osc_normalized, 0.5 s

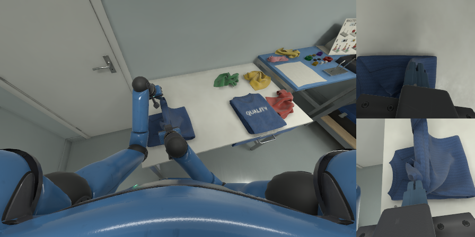R 392 63 1011, 67 25 -70, 31 -95 -4, 2. L 621 117 1013, 47 -23 -85, 10 -94 31, 3. Base. Head 0 57. Camera 99 2 1572, 54 0 -84, 0 -100 0

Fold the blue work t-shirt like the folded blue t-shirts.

[-0.001, 0.002, 0.000, 0.000, 0.000, 0.000, 0.93, 0.000, 0.000, 0.000, 0.000, 0.000, 0.000, 0.93, -0.013, 0.044, 0.000, 0.000, 0.000]
